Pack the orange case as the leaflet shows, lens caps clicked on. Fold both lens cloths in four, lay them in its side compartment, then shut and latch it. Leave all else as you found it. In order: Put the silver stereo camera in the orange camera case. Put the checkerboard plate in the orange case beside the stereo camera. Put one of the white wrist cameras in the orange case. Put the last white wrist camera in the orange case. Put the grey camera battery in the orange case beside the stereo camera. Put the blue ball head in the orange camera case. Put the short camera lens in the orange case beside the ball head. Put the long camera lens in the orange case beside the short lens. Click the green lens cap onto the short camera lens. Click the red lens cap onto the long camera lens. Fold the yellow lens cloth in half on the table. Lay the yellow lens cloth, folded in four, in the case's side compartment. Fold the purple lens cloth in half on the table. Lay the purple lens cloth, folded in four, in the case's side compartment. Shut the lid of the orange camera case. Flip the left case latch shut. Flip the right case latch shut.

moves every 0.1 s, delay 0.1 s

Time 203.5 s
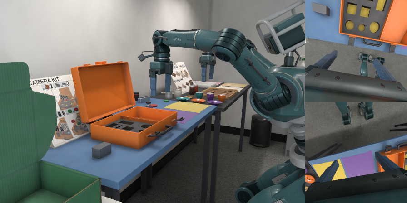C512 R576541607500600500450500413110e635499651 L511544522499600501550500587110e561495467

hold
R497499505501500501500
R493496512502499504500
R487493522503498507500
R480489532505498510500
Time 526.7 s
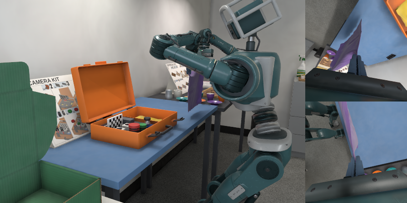C512 R579534666494599492413499549002e645516687 L552534622500585552400500499002e511498531

R490512509500500499500 L490511508
R484512511 L484512511
R482511511 L482511511e498507501
R483510510 L483510510e498506500
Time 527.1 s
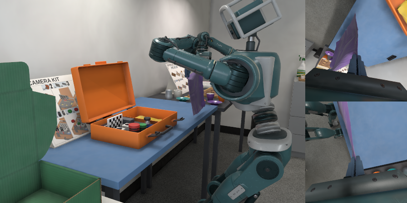C512 R575539669495599491413500549002e644517687 L549538625500585552400500499002e510501532

R484509510 L484509509
R485510510 L484510509
R485512509 L485512509
R486513508 L486513508
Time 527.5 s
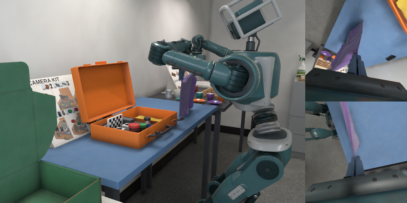C512 R568543674495599491413500549002e639518688 L541543629500585552400500499002e509505533

R487514508 L487514507
R487515508 L488514507
R488515508501500500500 L488515508
R488515508e494498500 L487515508
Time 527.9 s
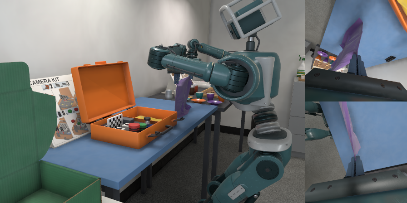C512 R562550677495599491413500549002e635519688 L535549633500585552400500499002e508509534

R488515507e493498500 L487515507
R487514507e491502500 L487515507
R487515508e491505501 L487515507e500507503
R488514508 L488515507
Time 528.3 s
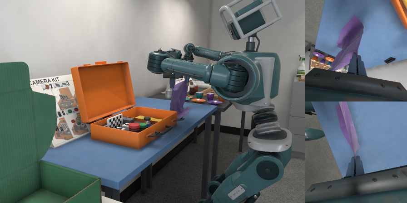C512 R556556680495600492413500549002e631519688 L529556636500585552400500499002e508514535

R490513507 L489512507
R491511505 L491511505
R493507504 L494507503
R496505503 L496504502
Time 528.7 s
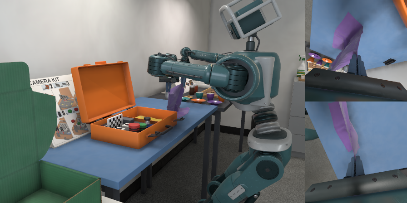C512 R551562683495600491413500549002e627521688 L524562639500585552400500499002e508517537

L498502501
hold
hold
hold
L500500500
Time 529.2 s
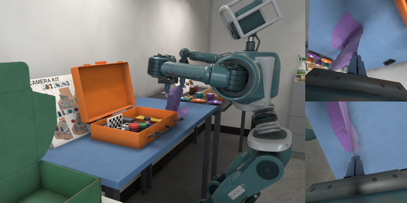C512 R550563684495600492413500549002e626521688 L523563640500585552400500499002e508518537

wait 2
R498497501 L498498501
R496494502500500501500 L495495502
R492491504501500502500 L492491504
R489489506 L489489506501500501500
R488489506501500502500 L487489506
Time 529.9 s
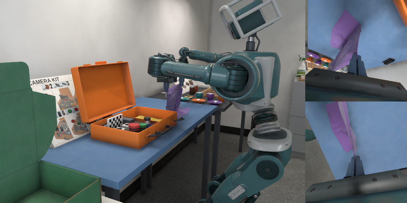C512 R548561685493599492413498549002e625520688 L521561641500585552400500499002e508517538

R487490507502500503500 L486491507500500501500
R486494508502500503500 L486494508499498502500
R485497508502500503500 L485497508499496502500
R484499509503500504500 L483499508498495502500
